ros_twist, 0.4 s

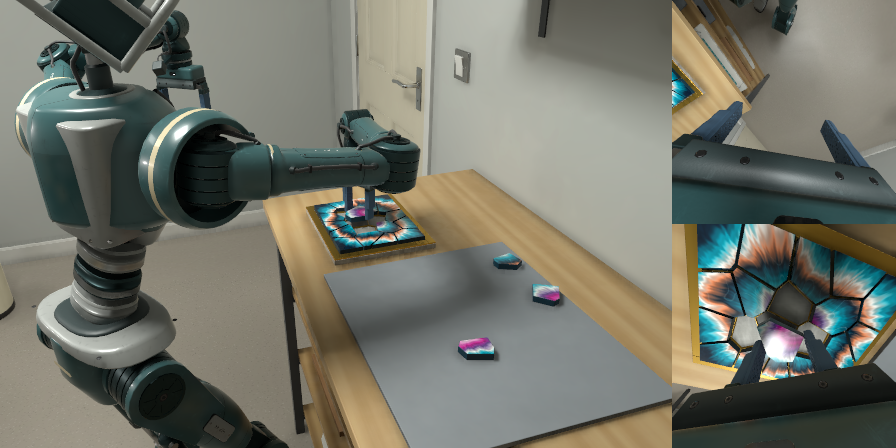R 515 -139 52, -1 0 -100, -7 -100 0, 54. L 354 255 257, 0 0 -100, -23 97 0, 110. Base. Camera -420 -891 619, 67 59 -45, 65 -76 -4

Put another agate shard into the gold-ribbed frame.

right_twist: {linear: {x: 0.009, y: 0.011, z: -0.003}, angular: {x: 0.00, y: 0.00, z: -0.01}}
right_gripper: {position: 0.050}
left_twist: {linear: {x: 0.000, y: 0.000, z: 0.000}, angular: {x: 0.00, y: 0.00, z: 0.00}}
left_gripper: {position: 0.110}
cmd_vel: {linear: {x: 0.000, y: 0.000}, angular: {z: 0.000}}
